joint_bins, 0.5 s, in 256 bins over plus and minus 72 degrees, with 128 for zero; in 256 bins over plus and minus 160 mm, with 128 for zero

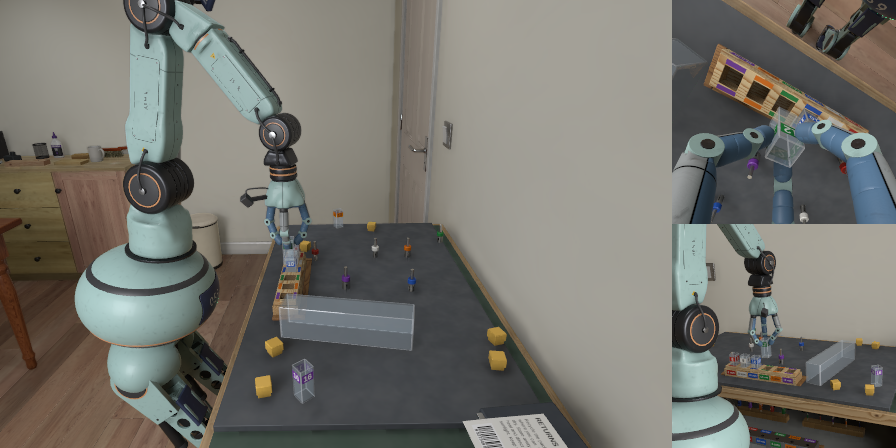R joints 12 -4 138 3 39 -104, 276 -60 144, 1 0 -100, 0 100 0, 24, tips 0 -18 145, 19 9 146, -18 9 146. Torso joints 274. Base. Camera 392 -961 529, 0 93 -36, 100 0 -2

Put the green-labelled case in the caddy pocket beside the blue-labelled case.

128 133 131 128 120 128 16 128 128 128 128 128 128 128 128 128 128 128 128 128
